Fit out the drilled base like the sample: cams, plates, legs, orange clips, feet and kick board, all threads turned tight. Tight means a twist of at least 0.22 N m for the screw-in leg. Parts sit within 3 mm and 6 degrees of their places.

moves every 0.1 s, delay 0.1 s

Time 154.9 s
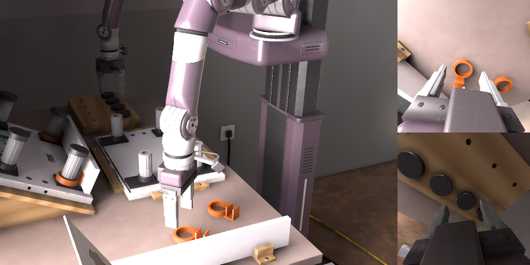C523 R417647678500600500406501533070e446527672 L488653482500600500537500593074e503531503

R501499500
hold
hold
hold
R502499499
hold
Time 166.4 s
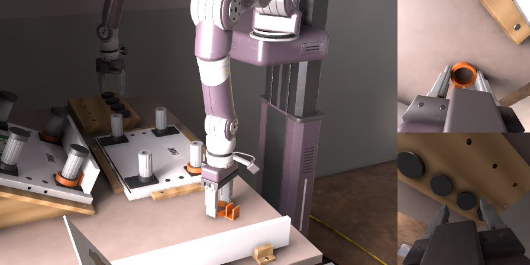C523 R417647678500600500406500533070e446527671 L512666509500600500558500582054e507539502

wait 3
L500489501500498500500
L500476503500495500500
L498462507500490500500
L495453513500487500500
L491452523500485500500
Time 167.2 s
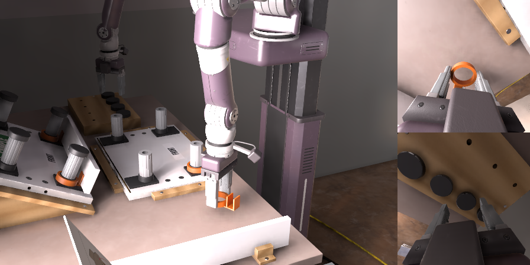C523 R417647678500600500406500533070e446527671 L511654511500600499549500587054e506525505

L488458533501484500500
L485468542501483500500
L482478548501484500500
L480488552501486501500
L480494553501487501500
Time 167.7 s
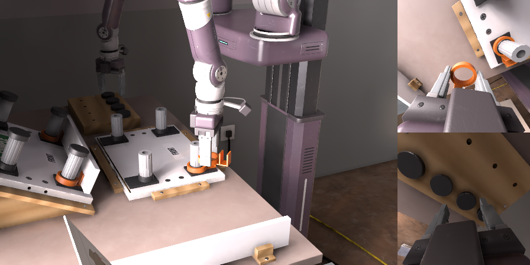C523 R417647678500600500406500533070e446527671 L503637530501600499523501597054e491511526

L480497554501487501500
L480499553501487501500
L480499553501488501500
L480499554502488500500
L480499554502488500500
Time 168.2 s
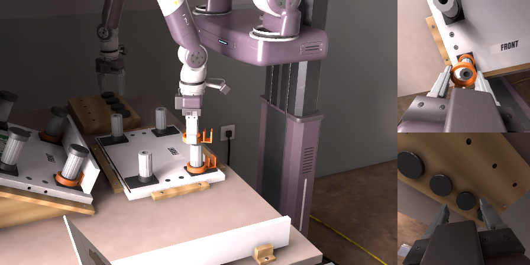C523 R417647678500600500406500533070e446527671 L492636558500600498500502600054e478511560

L480499553501488501500
L480499552501488501500
L480499553502488500500
L480499553502487500500
L479499553501488501500
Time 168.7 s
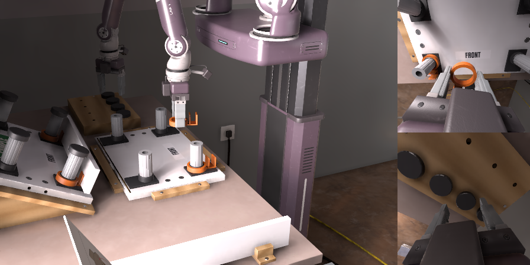C523 R417647678500600500406500533070e446527671 L482636585500600499478501598054e480509589

L480499553501488500500
L480499552501488500500
L480498550501488501500
L481498547500489501500
L487498536500492500500
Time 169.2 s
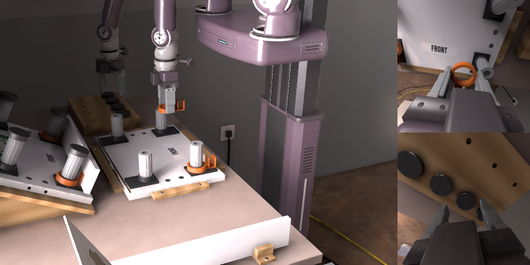C523 R417647678500600500406500533070e446527671 L471635612500600499457501591054e485511606

L492499523501495500500
L497499511
hold
hold
hold
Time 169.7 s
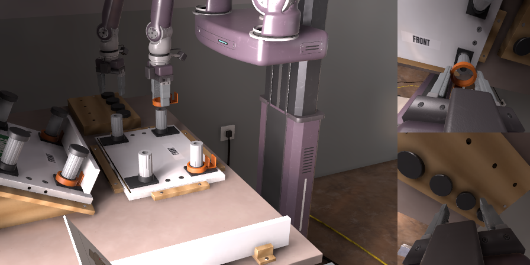C523 R417647678500600500406500533070e446527671 L468635620500600500452500588054e486512609

hold
hold
L501500499
hold
hold
L502499499
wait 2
L500507500
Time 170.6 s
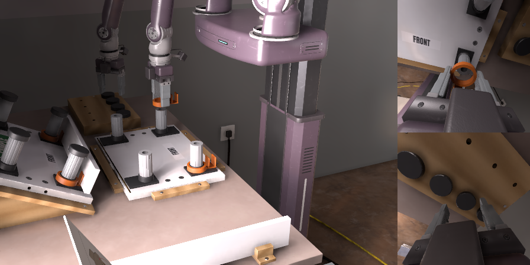C523 R417647678500600500406500533070e446527671 L468635620500600500452500588054e486512609

L500515500
L501523499
L501528499
L501531500
L501529500
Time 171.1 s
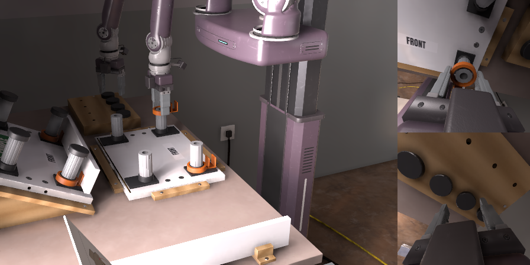C523 R417647678500600500406500533070e446527671 L467646620501600500452501588054e483524611

L501522500
L501515499
L502511499
L501509499
L501511499
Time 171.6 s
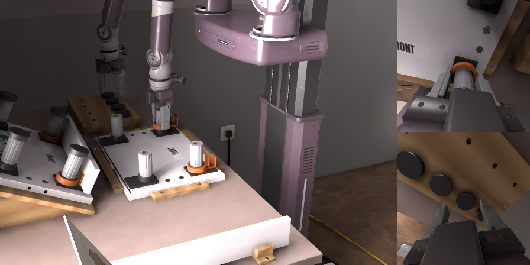C523 R417647678500600500406500533070e446527671 L468656620500600500452500588054e482531611

L501515499
L502513499
L502506499
hold
hold
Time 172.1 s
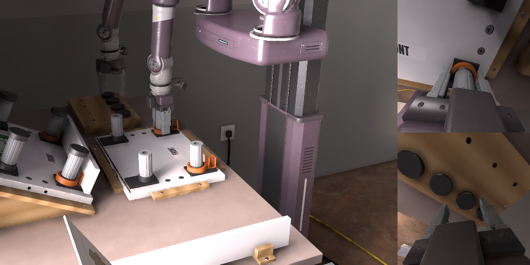C523 R417647679500600500406500533070e446527671 L468660620500600500452500588054e482535612

L501501499500500500514
hold
hold
hold
L501496500
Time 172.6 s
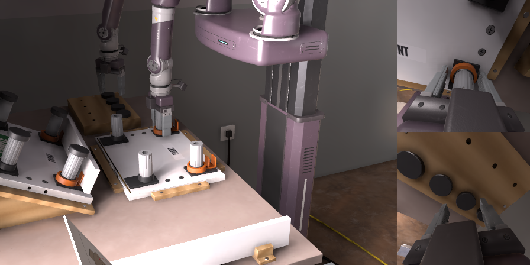C523 R417647678500600500406500533070e446527671 L467661620500600499452501588068e482536612

L501487500
L501475500
L501459500
L501448498500501500500
L500443493
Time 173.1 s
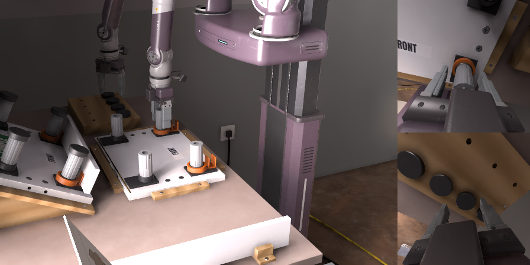C523 R417647678500600500406500533070e446527671 L467648620500600500452500588068e484521610

L498445484500501500476
L495455470
L493468457500501499500
L493483447
L493494443499501500500
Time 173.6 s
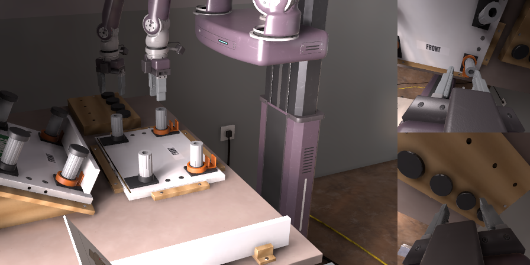C523 R417647678500600500406500533070e446527671 L465625606500600501454499589044e485502595

L498502441499501500500
L505505441
L511505441
L516506441499501500500
L517506442
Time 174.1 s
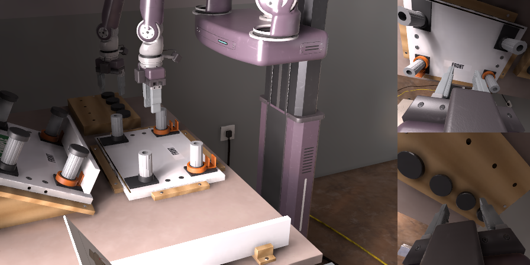C523 R417647678500600500406500533070e446527671 L466627577500600500455500589044e481502573

L518506443
L517506443
L516505443500501500500
L515504442
L514504442
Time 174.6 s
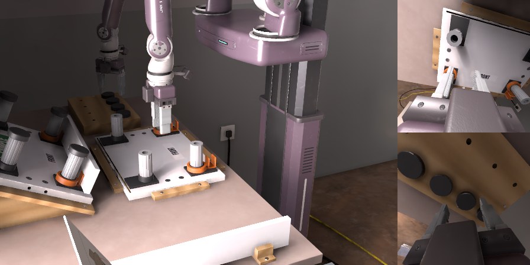C523 R417647678500600500406500533070e446527671 L475631548500600500456500590044e483504547

L514504444
L512504445499501500500
L512504447
L513504449
L513503448
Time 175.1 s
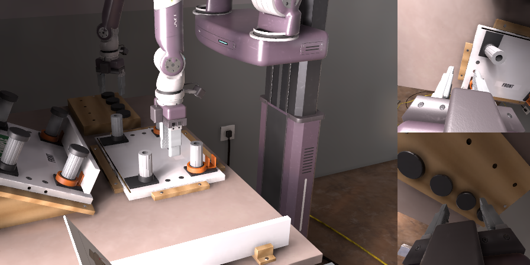C523 R417647678500600500406500533070e446527672 L482634521500600500457500590044e491508525

L513504444500501500500
L514504442
L517506442500501500500
L518506442
L517506443
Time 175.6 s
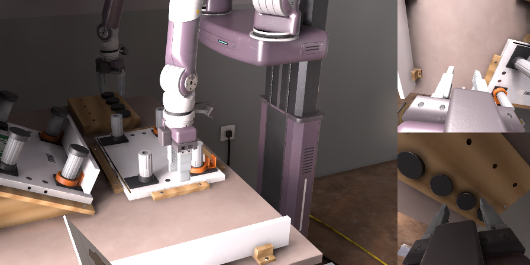C523 R417647678500600500406500533070e446527672 L489636492500600501458499591044e504514508

L517506443499501500500
L517506443
L517506444
L516505446499501500500
L515504454
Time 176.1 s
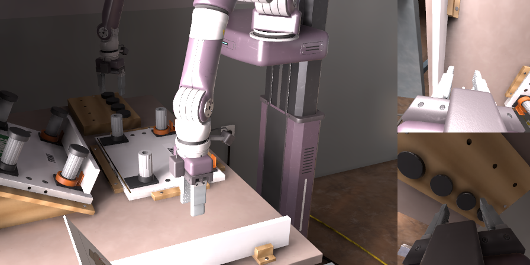C523 R417647678500600500406500533070e446527672 L497640463500600501459499591044e515526498

L511503467
L507502481
L503500492
hold
hold
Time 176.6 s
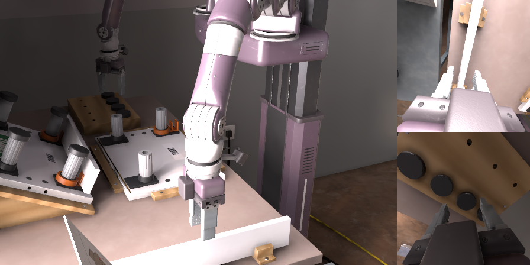C523 R417647678500600500406500533070e446527671 L501641451500600500459500591044e519533495

hold
hold
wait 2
L500499502
hold
hold
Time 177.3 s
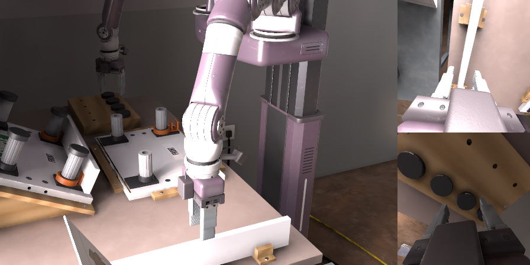C523 R417647678500600500406500533070e446527671 L501641451500600500460500591044e518533495

L501499500
R501500501
R500504503
R499509505
R499515506
R499519506
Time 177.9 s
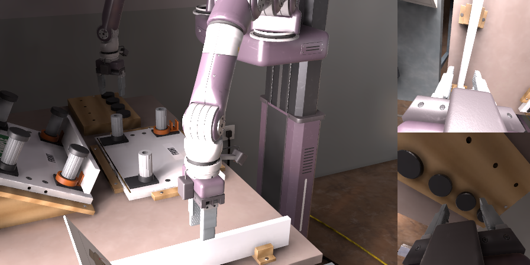C523 R416650679500600500406500533070e445531673 L501641451500600500459500591044e518533495

R500516504
R500510501
R500504500
R501501500
hold
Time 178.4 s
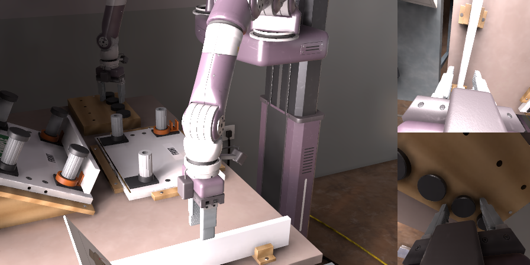C523 R416656680500600500406500533070e444536673 L501641451500600500460500591044e518533495

hold
R501500501500500500460
R501500501500500500460
R501499501500500500460
R501499500500500500490
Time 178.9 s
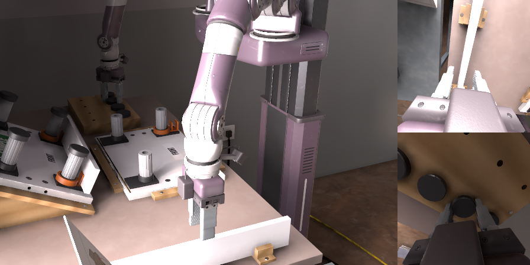C523 R416656680500600500406500533051e444536673 L501641451500600500459500591044e518533495

R501499500500500500490
R500499501500500500490
R500499501
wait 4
R501489501
R502477499
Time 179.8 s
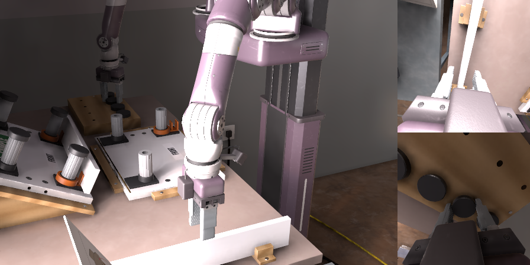C523 R416656680501600500406500533051e444536673 L501641451500600500459500591044e518533495

R507465491499499500500
R514461481499498500500
R522469468500498500500
R529483458500498499500
R532492453500498499500
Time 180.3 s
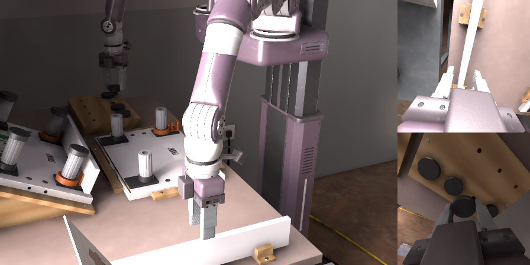C523 R424640668500600501405499530051e450518665 L501641451500600500459500591044e518533495

R532495452499498499500
R532495453499498500500
R533495453499498500500
R533494453
R533495453499498499500
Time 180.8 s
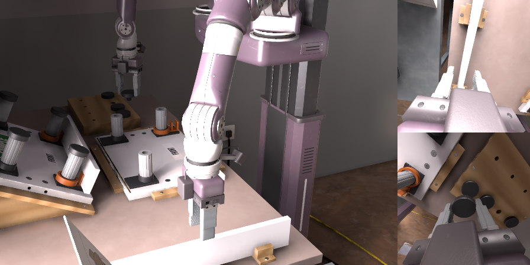C523 R440637643499600501404499527051e456512646 L501641451500600500459500591044e518533495

R532495453499498499500
R532495453499498500500e525496462 Le500501499
R532495453500498500500e531497464
R531494453500498500500e532498466
R531494453e529497466
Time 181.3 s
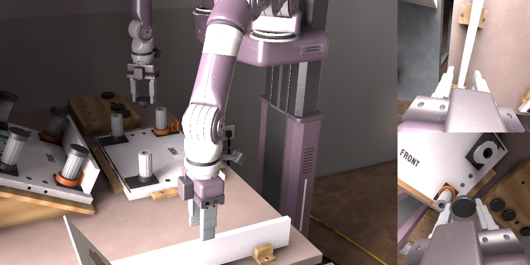C523 R456635618499600501403499524051e469509627 L501641451500600500459500591044e518533495

R532495453499498499500e526498467
R532495453499498499500e527499469
R532495452499498499500e529500472 Le499501500
R532494452499498499500e528500474
R532495452499498499500e526502474
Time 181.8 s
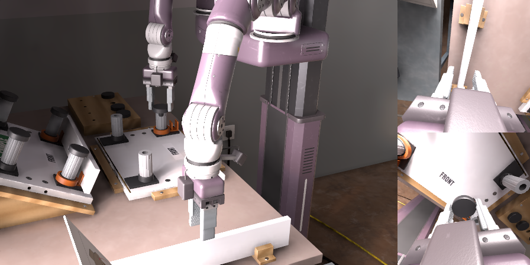C523 R473632593500600501402499521051e483508611 L501641451500600500460500591044e518533495

R532495453499498500500e525503476
R532495452
R532494452499498499500
R531495453
R530495455499498499500
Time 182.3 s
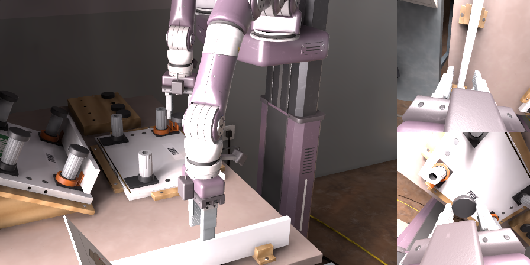C523 R489629568500600501402500518051e496510599 L501641451500600500460500591044e518533495

R528495458
R522496468
R515497479500499500500
R508498490
hold
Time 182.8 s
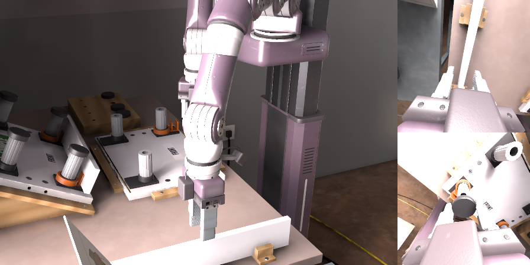C523 R499628553500600501401500516051e503514593 L501641451500600500460500591044e518532495

hold
hold
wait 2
R500499502
hold
hold
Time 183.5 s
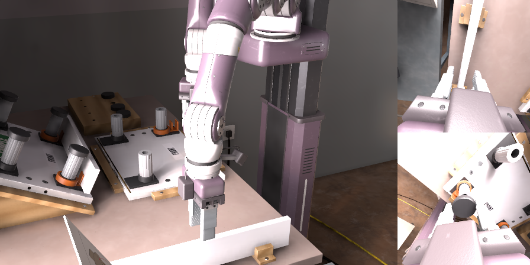C523 R499628553500600501401500516051e503514593 L501641451500600500459500591044e518533495

hold
R500506501
R499513502
R499515502499500500500
R499512502
